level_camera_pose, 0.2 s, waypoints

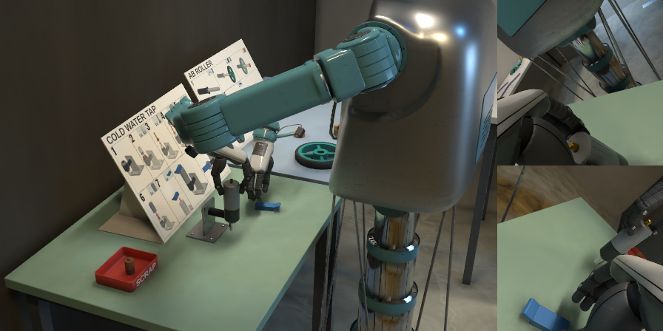R 26 836 1532, 0 100 0, -40 0 -91, 37, tips 15 21 125, 21 73 126, 4 72 125. L -45 747 1389, 0 100 1, -97 0 -25, 32, tips 15 -20 124, 21 -68 126, 4 -68 125. Base. Camera 886, 0 44 90, 100 1 0
R507709633500600500460500409037t500500500i500500500m500500500 L489687597500600501403500475032t500500500i500500500m500500500 B500500500

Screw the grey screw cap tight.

Rt499500500 L488687597500600500402500522017t499490498i499508498m500504498
